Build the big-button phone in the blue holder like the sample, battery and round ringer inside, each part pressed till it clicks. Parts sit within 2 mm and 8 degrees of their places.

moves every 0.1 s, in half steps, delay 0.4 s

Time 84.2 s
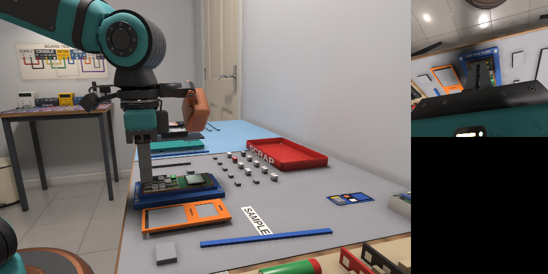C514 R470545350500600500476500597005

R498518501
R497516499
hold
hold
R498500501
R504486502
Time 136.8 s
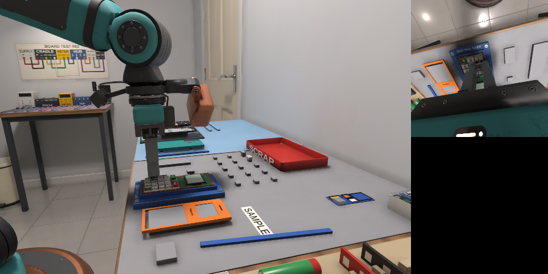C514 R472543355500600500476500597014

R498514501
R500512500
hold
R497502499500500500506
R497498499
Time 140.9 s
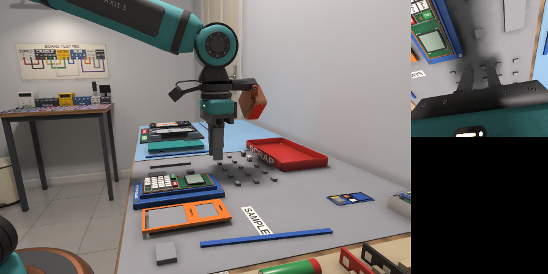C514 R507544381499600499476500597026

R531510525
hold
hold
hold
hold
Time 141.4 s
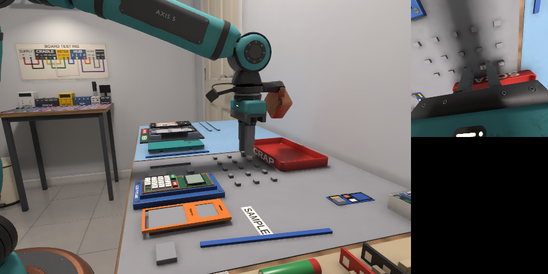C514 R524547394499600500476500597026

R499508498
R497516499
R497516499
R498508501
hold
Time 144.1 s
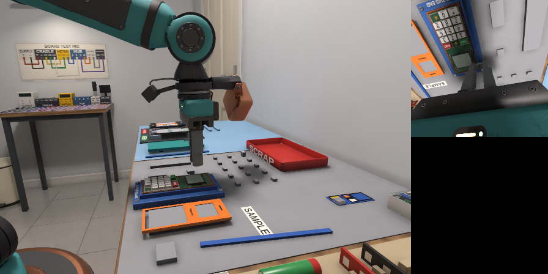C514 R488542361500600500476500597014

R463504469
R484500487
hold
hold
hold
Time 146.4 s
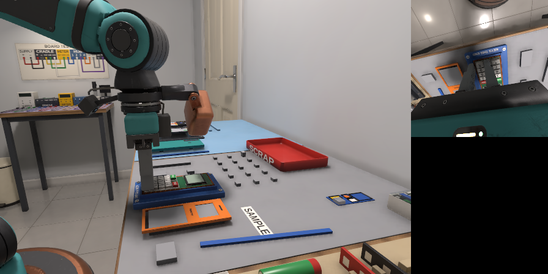C514 R472545346500600500476500597020

hold
hold
R498502501
R496506501
R496512501
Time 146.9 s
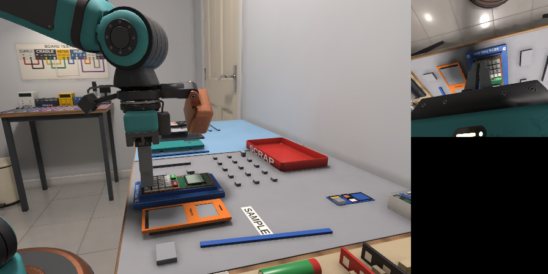C514 R472545345500600499476501597005

R497516499
R498516501
R498516501
hold
R498516501501500502500
hold
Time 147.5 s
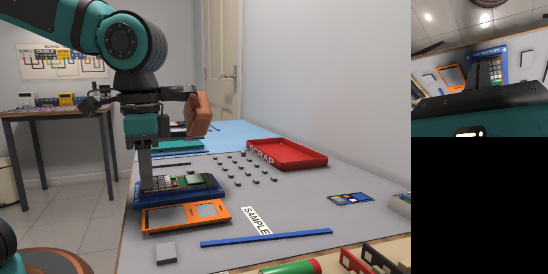C514 R471546345501600499476501597005

hold
R498500501
R501488504
R518482524
R538482547500500500521
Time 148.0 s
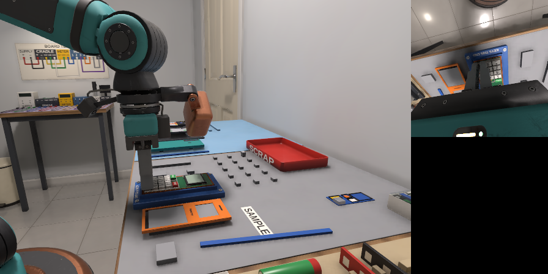C514 R471546345500600500476500597005

R560488571
R572494585
R576496591
R577498593
R577498593
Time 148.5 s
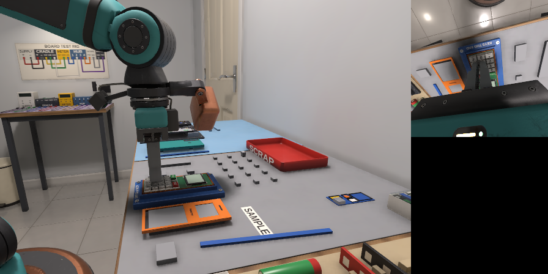C514 R477544352500600500476500597005

R579498592
R579500592
R578500590
R576502591
R576502591
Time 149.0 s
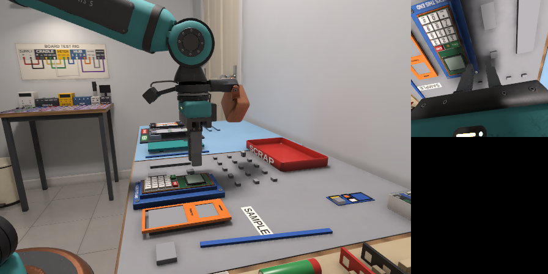C514 R495544373500600499476501597026

R576506591
R574506585
R561510572
R547512553
R525508531
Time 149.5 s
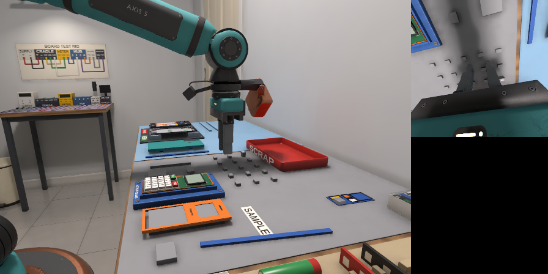C514 R513545394500600499476501597026

R510504512
hold
hold
R499508498
R499516498
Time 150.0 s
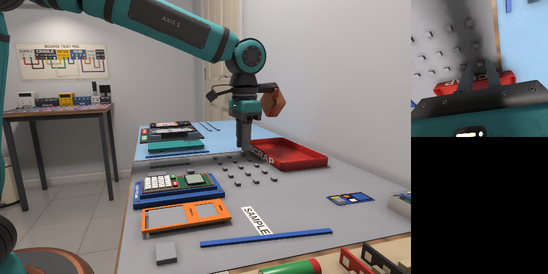C514 R522547405500600500476500597026

R499516498
R497508499
hold
hold
R499498498500500500487
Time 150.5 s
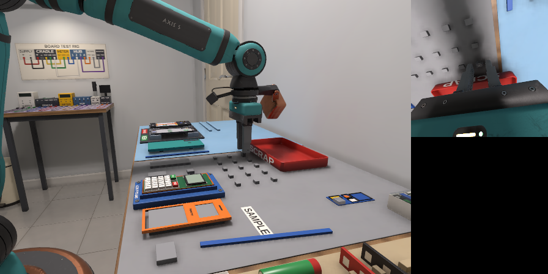C514 R523549405500600500476500597026

hold
hold
hold
hold
hold
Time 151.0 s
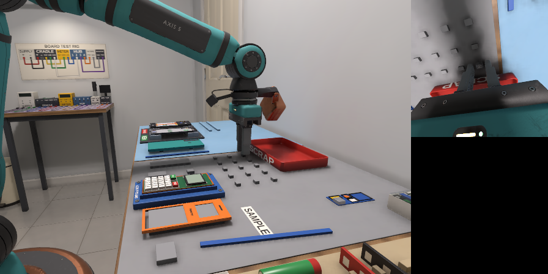C514 R522550405500600500476500597014

R497488499
R495478496
R481468479
R463468455
R444472429
R433478415
R427484407
R425488406
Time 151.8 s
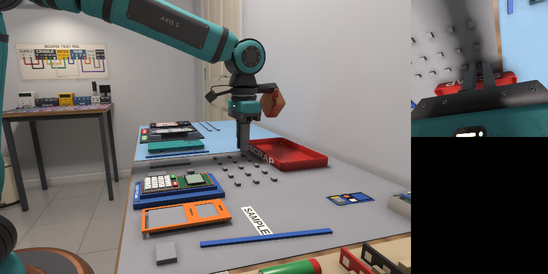C514 R520546402500600500476500597014

R425492406
R425494406
R426496405
R426498405
R428498408
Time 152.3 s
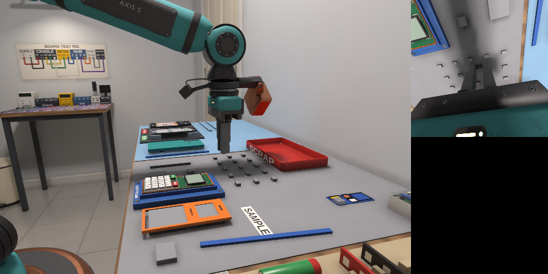C514 R504543381500600500476500597014

R429500413
R439502425
R453504442
R474502467
R486500485
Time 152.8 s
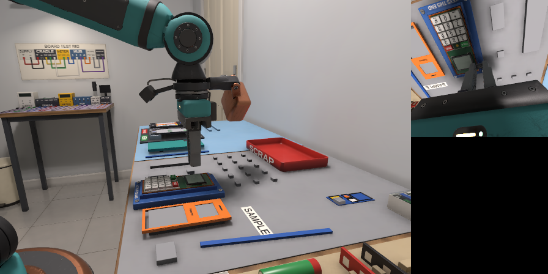C514 R488543360500600500476500597014

hold
hold
hold
R500504500
R500510500
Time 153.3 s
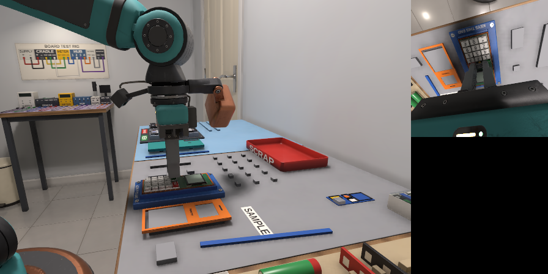C514 R482543353500600500476500597014

R500514500
R498512501
hold
R498502501499500498506
hold
hold
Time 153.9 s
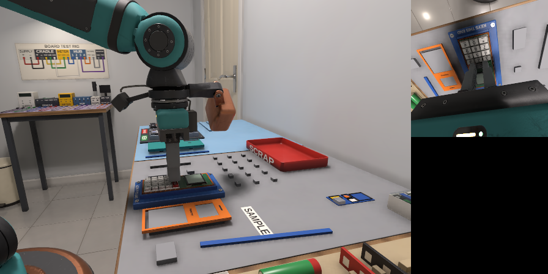C514 R482546353500600500476500597014

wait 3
R498494501
R498490501
hold
R497492499
hold
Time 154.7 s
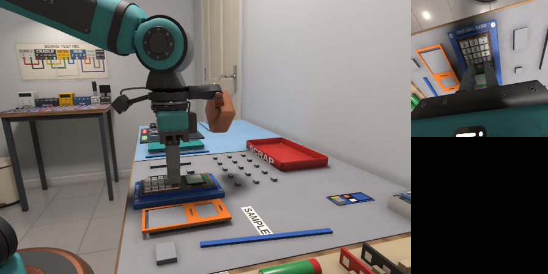C514 R482546353500600499476501597020

R499496498500500500487
R500498500
hold
hold
R497500499
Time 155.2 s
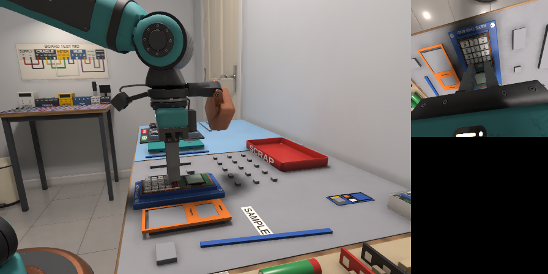C514 R482545353500600499476501597019

R497506499
R497512499
R498518501
R498516501
R498516501
R498516501
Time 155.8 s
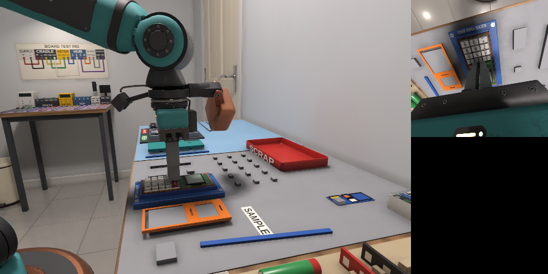C514 R482546352500600499476501597005

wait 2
R498500501
R499486496
R508474471502500499500
R515466442502500499540
R526476412500500500540
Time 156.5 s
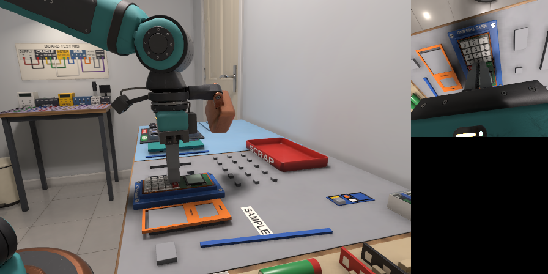C514 R482546352500600499476501597005

R531492397500500500540
R529512405500500500537
R520524428
R510524460
R502516484497500499500
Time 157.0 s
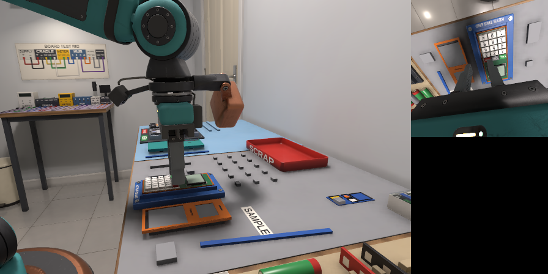C514 R487542339500600500476500597051

hold
hold
hold
hold
hold
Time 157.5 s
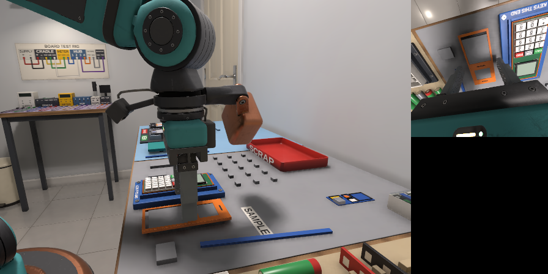C514 R489546329500600500476500597070

hold
R499498503
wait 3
R498508501
R498516501
R498522501
R497518499
hold
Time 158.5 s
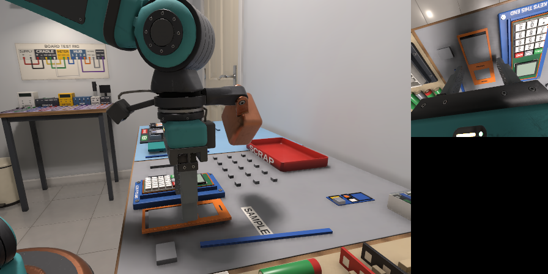C514 R490546330500600500476500597070

hold
hold
R497498502500500500485
hold
hold
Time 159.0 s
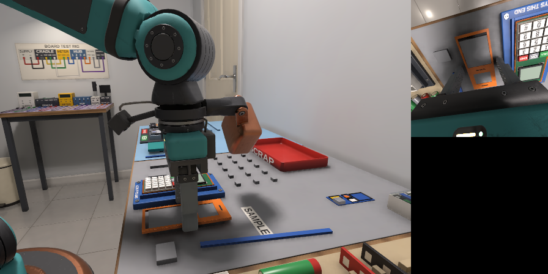C514 R490550330500600500476500597070

hold
hold
R500498500500500500496
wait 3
R497480502
R497462507
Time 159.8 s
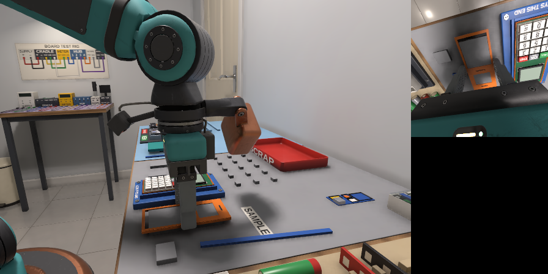C514 R489550330500600500476500597057

R491454530
R483462559
R477474589
R474486603
R477498596
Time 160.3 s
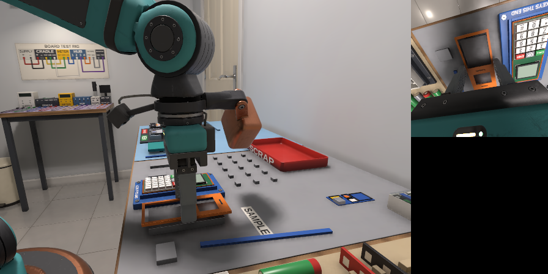C514 R489546331500600500476500597057

R481506577
R489506545
hold
hold
R497498499
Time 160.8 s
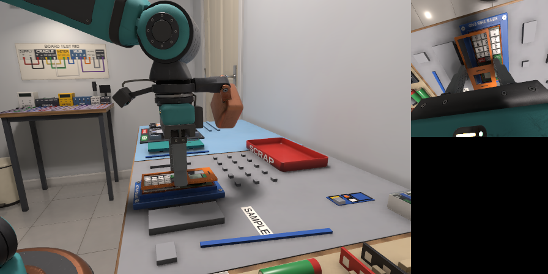C514 R484543351500600499476501597057

hold
R498500501
R498506501
R498512501
R497514499
R497512499
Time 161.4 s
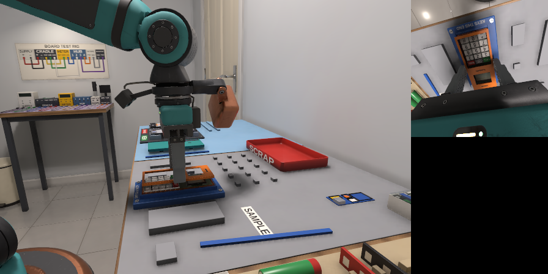C514 R484544353500600500476500597057

hold
R498500501500500500510
R498498501500500500506
hold
hold
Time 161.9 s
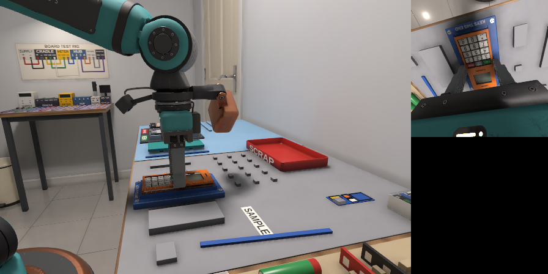C514 R484547353500600500476500597057

hold
hold
R500490500
R500484500
R509484503
R518492505
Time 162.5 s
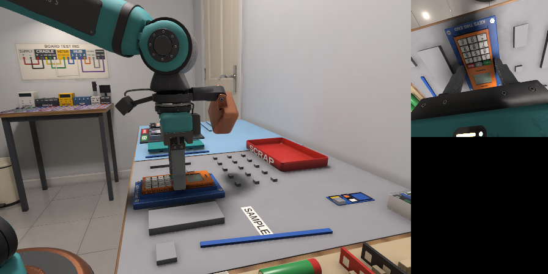C514 R484547353500600500476500597063

R518498505
hold
hold
hold
R498498501500500500473
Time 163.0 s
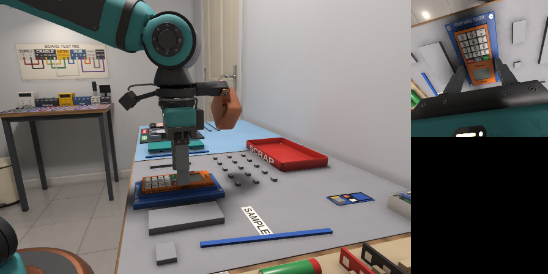C514 R486545354500600500476500597063

hold
hold
hold
R497500499
R499508498
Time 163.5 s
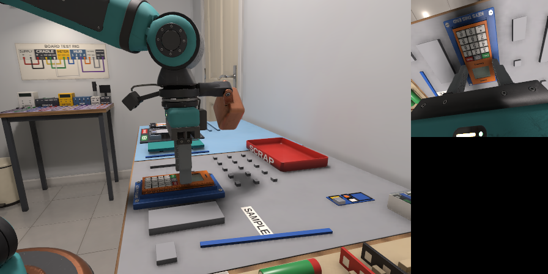C514 R487545354500600500476500597036

R499518498
R500530500
R498530501
R498530501
R498530501500500500500
hold
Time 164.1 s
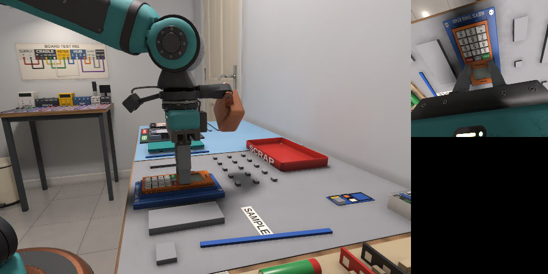C514 R487546354500600500476500597036

hold
R498508501
R498484501
R498452501
R496418501500500500540
R494392499500500500540
R496386501500500500537
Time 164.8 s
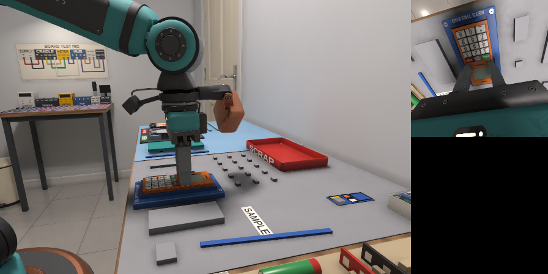C514 R487546354500600500476500597036

R498396501
R498416501
R498450501
R498476501
R497494499
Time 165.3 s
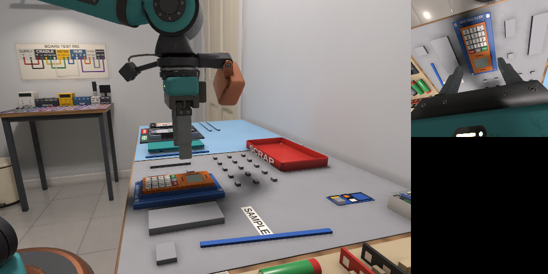C514 R487527354500600500476500597076

hold
hold
R498498501
hold
hold
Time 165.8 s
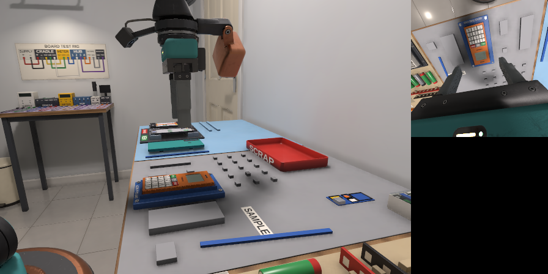C514 R487519354500600500476500597080

hold
hold
hold
hold
hold
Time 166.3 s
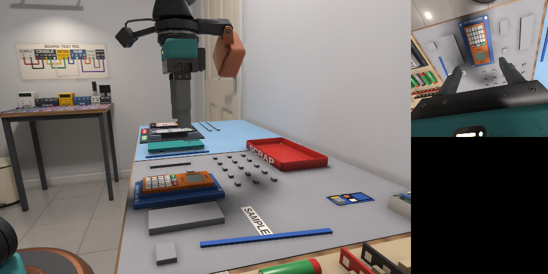C514 R487519354500600500476500597080

hold
hold
hold
hold
hold
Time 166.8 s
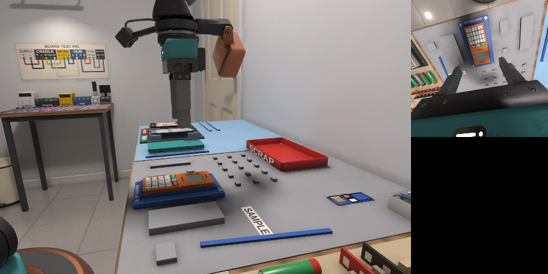C514 R487519354500600500476500597080

done
